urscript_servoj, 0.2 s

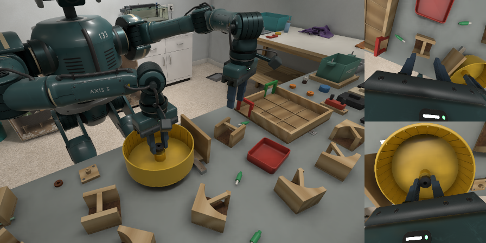R joints 95 10 -91 73 94 -91 68, 510 -2 77, 1 0 -100, -7 -100 0, 28. L joints 108 32 -102 63 -76 95 -143, 579 245 159, 0 0 -100, 12 -99 0, 46. Torso joints 259. Base. Camera 880 -225 477, -61 52 -59, 66 75 -2
servoj([1.6509, 0.1662, -1.5903, 1.2768, 1.6409, -1.5897, 1.1794]) # right
rq_move(189) # right
servoj([1.8841, 0.5596, -1.7719, 1.0994, -1.3231, 1.6644, -2.4988]) # left
rq_move(148) # left
set_torso([0.259])
set_base([0.000, 0.000, 0.0000])

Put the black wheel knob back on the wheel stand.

servoj([1.6445, 0.1640, -1.5829, 1.2728, 1.6345, -1.5972, 1.6577]) # right
rq_move(212) # right
set_base([0.000, 0.000, 0.0001])
